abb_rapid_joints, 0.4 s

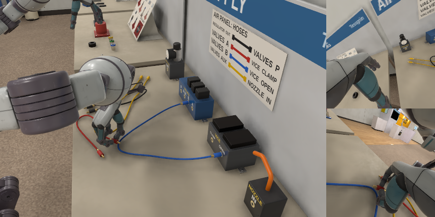R joints 147 38 -121 105 -63 105 38, 629 -239 21, 8 -16 -98, -91 -41 -1, 0, tips 23 42 133, 28 69 136, 9 54 81. L joints 125 68 -56 116 72 -101 54, 678 380 280, 1 0 -100, -97 -25 -1, 119, tips 21 14 152, 30 -130 154, 6 -130 154. Torso joints 305. Base. Camera 515 -1000 678, 31 77 -56, 92 -38 -1
T_ROB_R: MoveAbsJ [147.1,37.7,-121.1,104.8,-62.6,104.9,38.3], vmax, fine, tool0;
T_ROB_R: g_MoveTo 0.0;
T_ROB_R: Set_thumb [23.5,41.6,132.7];
T_ROB_R: Set_index [28.2,68.7,135.5];
T_ROB_R: Set_middle [8.9,54.1,80.7];
T_ROB_L: MoveAbsJ [124.6,68.4,-55.6,115.6,71.8,-100.8,53.6], vmax, fine, tool0;
T_ROB_L: g_MoveTo 119.0;
T_ROB_L: Set_thumb [21.4,13.5,151.9];
T_ROB_L: Set_index [29.9,-129.6,153.6];
T_ROB_L: Set_middle [5.8,-130.1,154.5];
Set_torso [304.6];
Set_base [0.0,0.0,0.0];

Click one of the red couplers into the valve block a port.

T_ROB_R: MoveAbsJ [148.9,34.3,-118.9,100.8,-68.2,107.4,24.6], vmax, fine, tool0;
T_ROB_R: Set_thumb [26.4,57.6,125.6];
T_ROB_R: Set_index [30.4,53.8,126.4];
T_ROB_R: Set_middle [8.9,56.1,78.1];
T_ROB_L: MoveAbsJ [124.6,68.4,-55.7,115.6,71.8,-100.7,53.6], vmax, fine, tool0;
Set_base [0.1,0.0,0.0];
